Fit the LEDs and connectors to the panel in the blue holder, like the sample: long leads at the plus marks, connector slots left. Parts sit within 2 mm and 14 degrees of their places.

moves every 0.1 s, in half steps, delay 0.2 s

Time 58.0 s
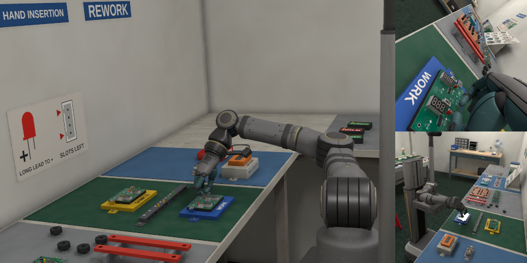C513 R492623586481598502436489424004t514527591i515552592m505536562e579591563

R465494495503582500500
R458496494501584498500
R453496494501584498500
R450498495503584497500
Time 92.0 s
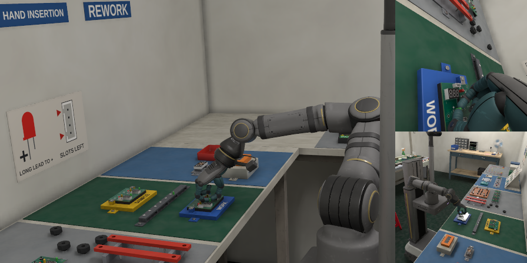C513 R497626579496598521404502473000t515531590i516545591m505537558e595570550

hold
R500496500
hold
R500498500
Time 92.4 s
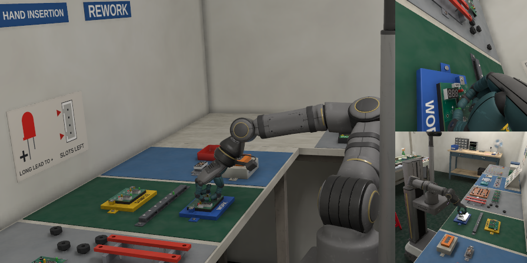C513 R497625579497598521404502473000t515531590i516545591m505537558e595570550

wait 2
R500500500498498506500
R502500501495498512500
R502502501495498512500
R502504501
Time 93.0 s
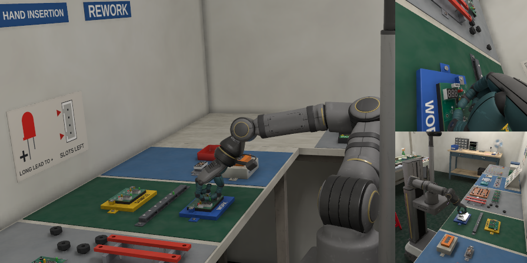C513 R497625579495598520404501472000t515531590i516545591m505537558e596571550

hold
hold
hold
hold
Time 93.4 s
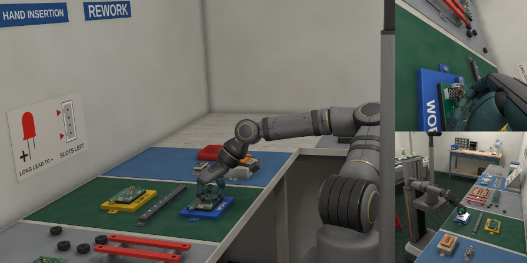C513 R497625579490598518404496472000t515531590i516545591m505537558e598573550

R497502500
hold
hold
hold
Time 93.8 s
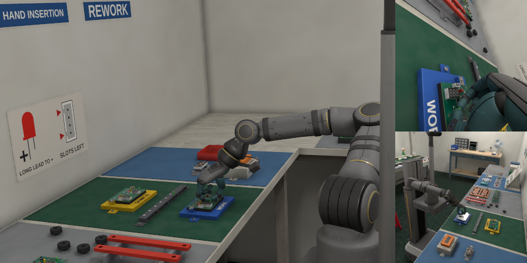C513 R497626579491598518404496472000t515531590i516545591m505537558e597573551

hold
R499502502
hold
hold
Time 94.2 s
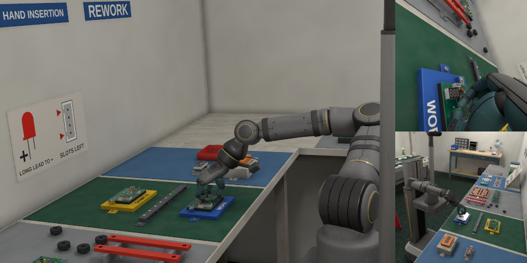C513 R497626579491598518404496472000t515531590i516545591m505537558e597573551

hold
hold
Rt499502499
Rt500501500i500499500
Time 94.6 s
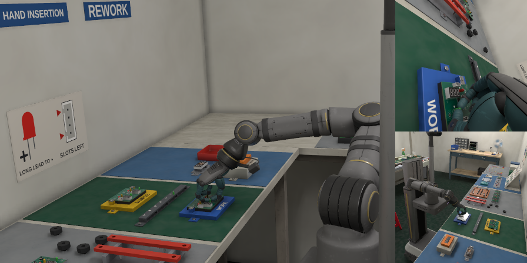C513 R497626579491598518404496472000t515531590i516545591m505537558e597573551

Rt500499500i500501500
Rt501498500
Rt501498500i500502500
Rt500497500i499503500
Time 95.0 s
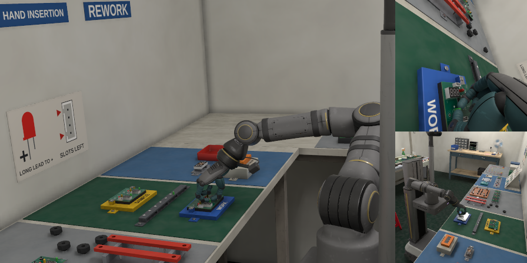C513 R497626579491598518404496472000t515530590i516546592m505537558e597573551

Rt500497500i500504500
Rt500499500i500504500m500500502
Ri499504500
Ri499504500
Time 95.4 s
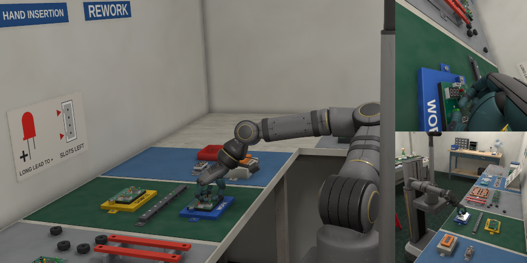C513 R497626579490598518404496472003t515527590i516549591m505536558e597573551

hold
hold
hold
hold
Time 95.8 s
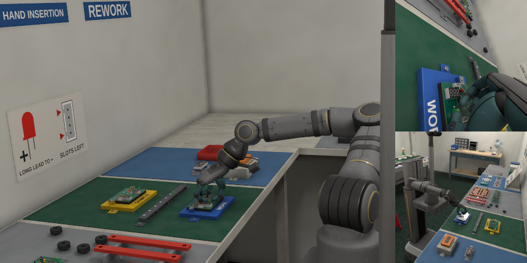C513 R497626579490598518404496471004t515528590i515552591m505537560e597573551

Ri500499501m500500501
hold
Ri500499500m500500501
Rm500500501
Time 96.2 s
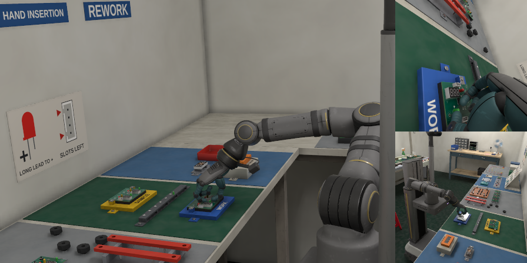C513 R497626579490598518404496472004t515528590i515552592m505536560e597573551

hold
Rt500499500m500500501
R500498500m500500501
R500490500
R497482500500506500500
R492478506500518500500
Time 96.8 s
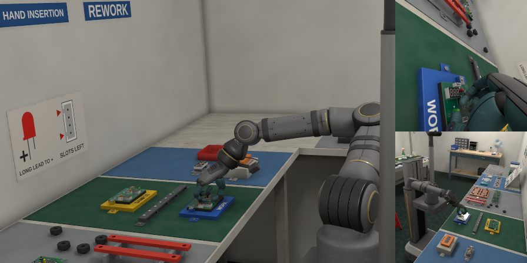C513 R497626579491598518404496472005t515527591i515552591m505536562e597573551

R484480516500536500500m500500501
R473486527498556499500
R462492536498572499500e428402458
R453496547498582499500e396396450
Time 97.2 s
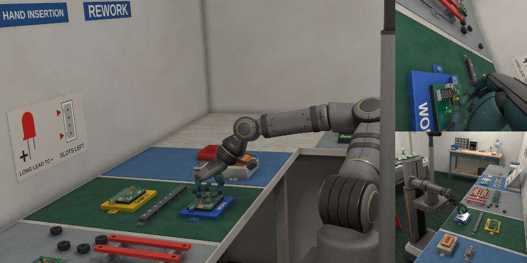C513 R495622581493598519401496485005t515527590i515552591m505536562e594565547

R447496555498584499500e373408446
R443496559500586500500e362434453
R442494564500586500500
R442494564502586501500
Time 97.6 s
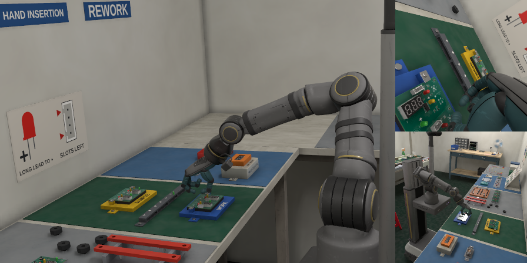C513 R488622589505598518406498533005t515527590i515552591m505536562e574549539

R443498562502586501500
R450504554500586500500
R458512548500582500500
R469522534501568498500
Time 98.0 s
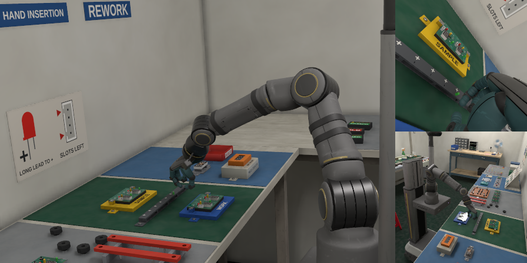C513 R478622599512598513435498576005t515527590i515552591m505536562e553550539

R481528523501550498500
R491530511501528498500
R498526506500512500500
R499518502e498510509
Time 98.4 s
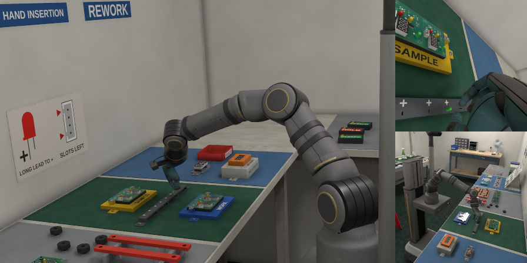C513 R473625605516599507469499595005t515527590i515552591m505536562e542558542

R500508500
hold
hold
hold
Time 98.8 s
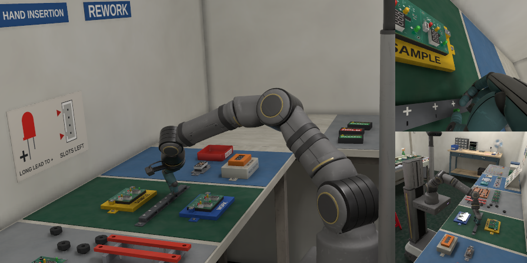C513 R472628605516599506472499596005t515527590i515552591m505536562e541559543

hold
hold
hold
R502498501
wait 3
R500504500
R500506500
R502506501
hold
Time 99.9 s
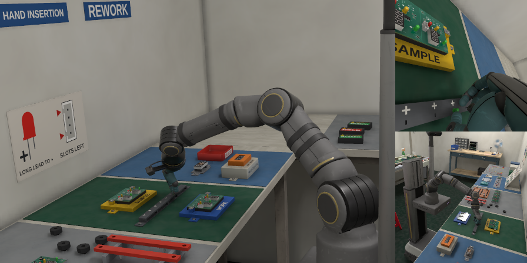C513 R473628605516598506472499596005t515527590i515552591m505536562e542559543

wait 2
R500500500
R498498499i500500501
R498500499t500501500
hold
R499502502
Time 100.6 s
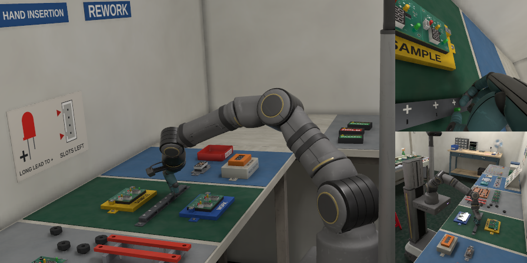C513 R473628605516598506472499596005t515527590i515552592m505536562e541559543

hold
hold
R500502500t500499500
hold
hold
R500500500
hold
hold
R500502500
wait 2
Rt500505500i501495500
hold
Ri501495500
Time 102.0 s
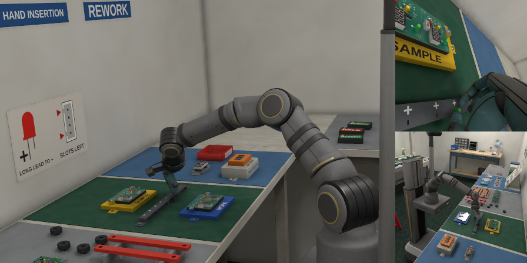C513 R472628605516598506472499596005t515527590i515552592m505536562e541559543

Rt500503500i500495500
Rt499500500i500498500
Rt500500499i500499499m500500499
R500500500m500500498
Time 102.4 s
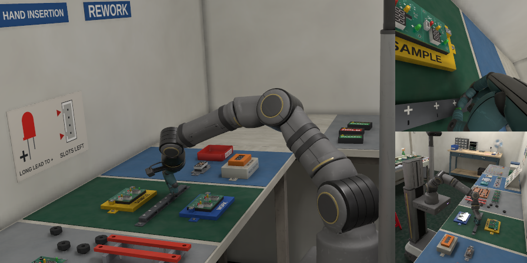C513 R472628605516599506472499596000t515531591i516546591m505536563e541559543

R500496500t501502499i500498500m500500497
R500494500i500498500m500500497
hold
Rm500500498
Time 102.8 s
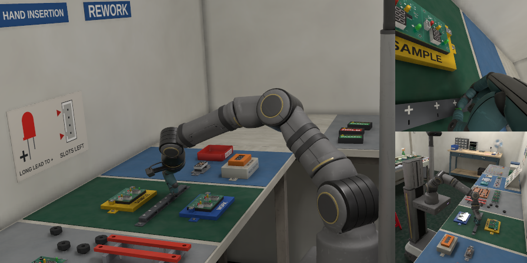C513 R472628605516598506472499596000t515531590i516545591m506536560e541559543

Rt500502499
hold
hold
R500494500
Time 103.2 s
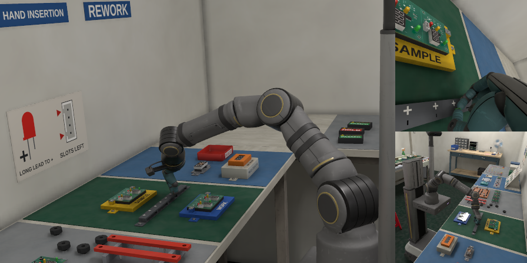C513 R472628605516598506472499596000t515531590i516545592m506536558e541559543

R500490500
R500484500
R503480500500498500500
R508474496501486498500
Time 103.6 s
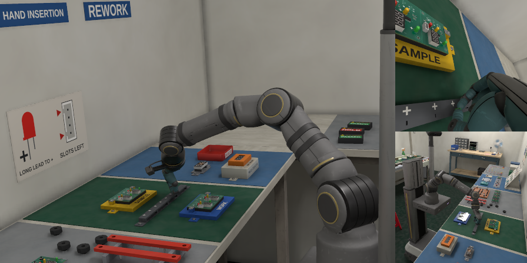C513 R472627605516598506472499596000t515531590i516545592m506536558e541559542

R515470492501470498500
R526472485501448498500
R539478481501430498500
R553486474503418500500e599458484
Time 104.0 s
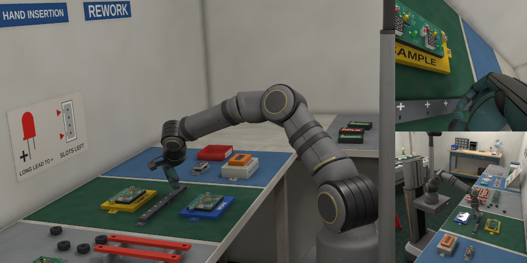C513 R474622604516598509461498592000t515531590i516545592m506536558e547554541

R562492469503416500500e610470490
R568496465503414500500e621490502
R569500464503414500500e632516519
R569500464503414500500e644550536
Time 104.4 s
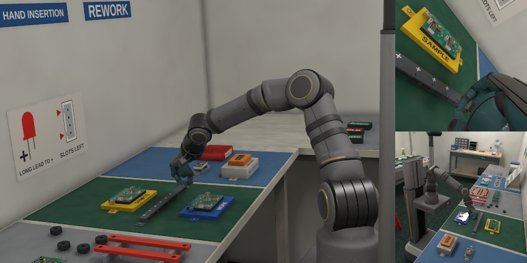C513 R483620600511598517423497563000t515531590i516545592m506536558e565548538

R567500467503414503500
R561498473502414504500
R555500478502416504500
R541506482502428504500
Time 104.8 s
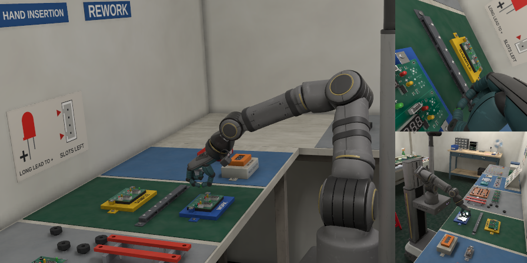C513 R495621594500597522401497516000t515531590i516545592m506536558e590559545

R529514487500444503500
R514518493499468502500
R507518498
R500512500
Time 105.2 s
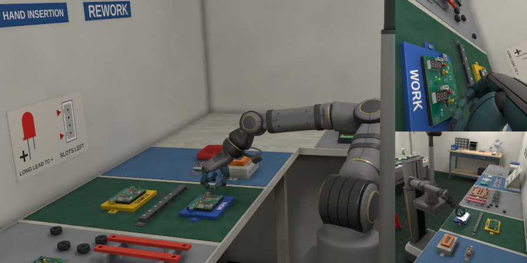C513 R502622591489597522403495475000t515531590i516545592m506536558e599574551

hold
hold
R500500500
hold
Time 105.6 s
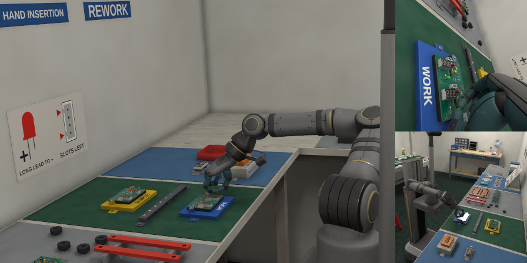C513 R502624590488597521404495472000t515531590i516545592m506536558e599575551

hold
R499504502496498507500
R499506502494498513500
Rt500502500i501497499
R500502500498500506500
hold
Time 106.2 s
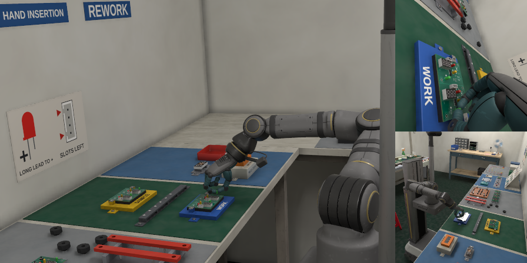C513 R502625591484597518405489471000t515531590i516545592m506536558e601579551

hold
hold
hold
hold
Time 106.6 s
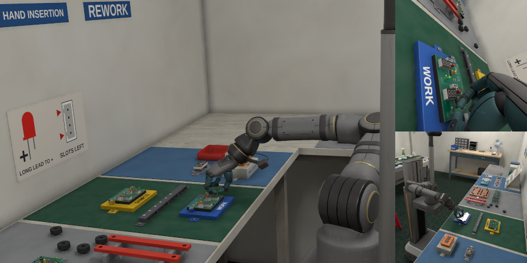C513 R502625590482597518405488471000t515531591i516544592m506536558e601579551

R497500500
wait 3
R498502499
R498504499
hold
hold
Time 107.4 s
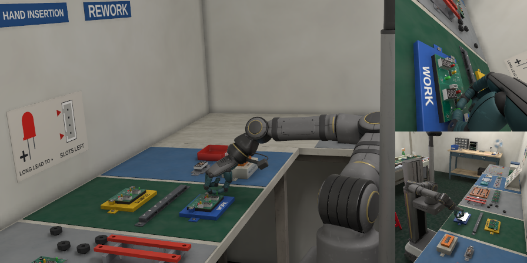C513 R502625590482597518405488471000t515531591i516544592m506536558e601579552

hold
R499502502
R499504502
hold
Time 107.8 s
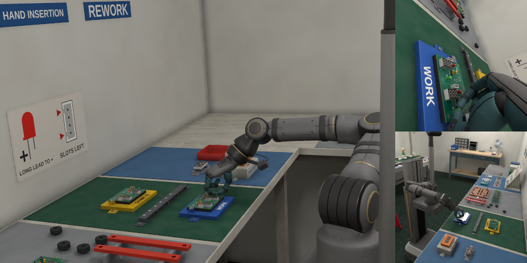C513 R502625590482597518405488471000t514531591i516544592m506536558e601579552

hold
hold
Ri500499499
Rt500501500
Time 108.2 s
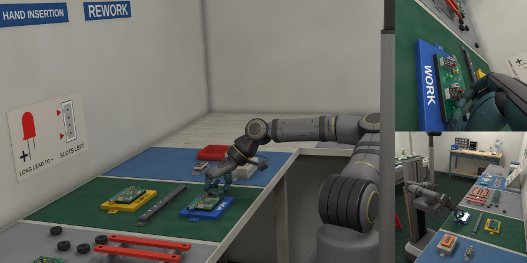C513 R502626590482597518405488471000t514531591i516544592m506536558e601579552

Rt500499500i500501500
Rt500498500i500501500
Rt500498500i500502500
Rt500497500i500503500
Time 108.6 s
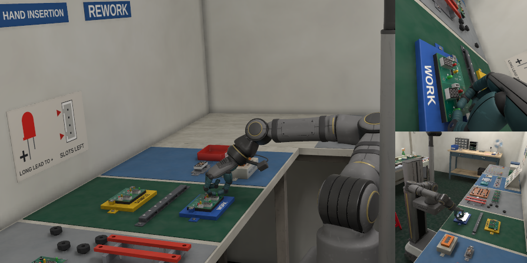C513 R502626590482597518405488471000t514530591i516545592m506536558e601579552

Rt500496500i500505500
Rt500499500i499505500m500500502
Rm500500503
Rm500500504
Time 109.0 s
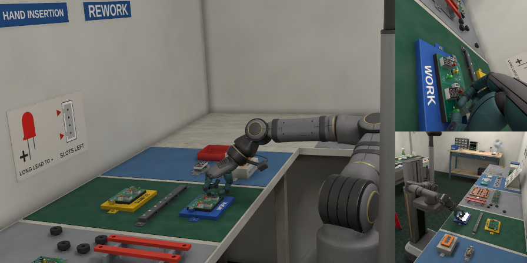C513 R502626590482597518405488471004t514526591i516550592m506536558e601579552

hold
hold
R500488500t500495500i499505500
R498474499t500493500i499507500
R495448491
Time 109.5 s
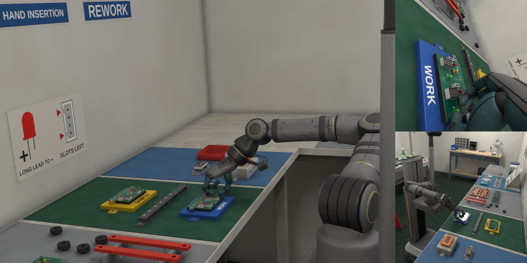C513 R502626590482597518405488471005t514527591i515552592m506536562e601579552

R491428480
R486418467e497470487
R483420458e497468485
R480428455
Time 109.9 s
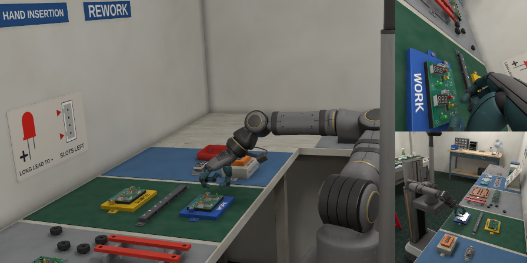C513 R501616588482597518405488471014t514521591i514559592m506536562e600574550

R480434455
R482442456
R484452460
R489468473
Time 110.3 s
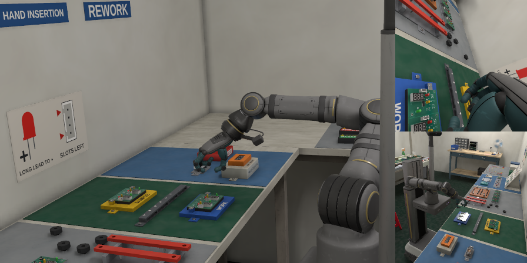C513 R498603580482597518405488472015t514520591i514559592m506536562e599568547

hold
R497496497
hold
hold
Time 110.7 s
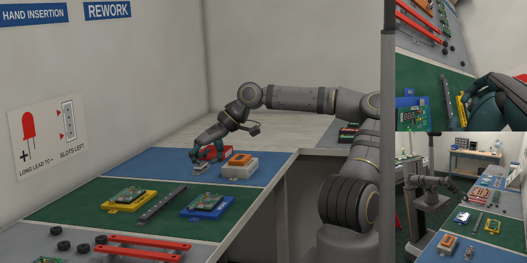C513 R496598576482597518405488471015t514520591i514559592m506536562e599566546

hold
hold
hold
hold
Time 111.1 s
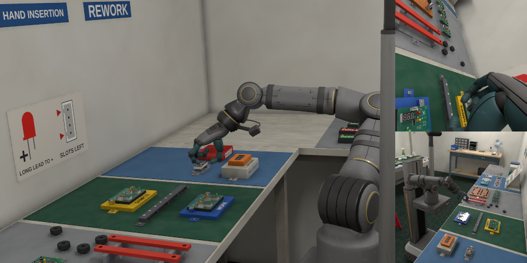C513 R496598576482597518405488471015t514520591i514559592m506536562e599566546

hold
hold
hold
hold
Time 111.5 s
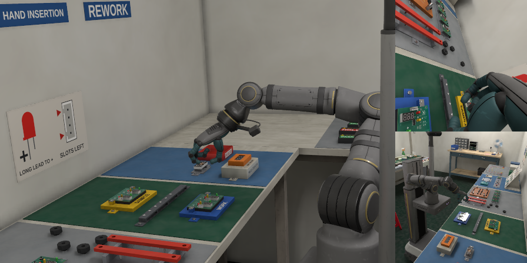C513 R496598576482597518405488471015t514520591i514559592m506536562e599566546

done
